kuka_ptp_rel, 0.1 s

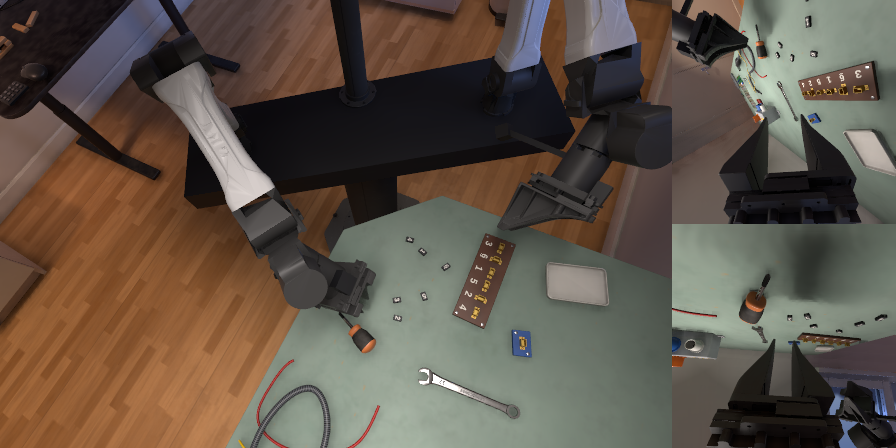R joints 25 22 105 12 65 -26, 467 -54 76, 35 63 -69, -87 50 1, 23. L joints -7 -11 137 10 50 44, 386 207 149, 61 -57 -55, -24 53 -81, 44. Camera 610 -7 738, -41 -10 -90, 10 98 -16

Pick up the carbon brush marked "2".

R: PTP_REL {A1 0.64, A2 3.10, A3 -2.51, A4 -0.11, A5 -1.06, A6 -0.93}
L: PTP_REL {A1 0.53, A2 2.00, A3 -0.38, A4 -1.88, A5 -0.21, A6 2.62}
L: GRIP(41.0)
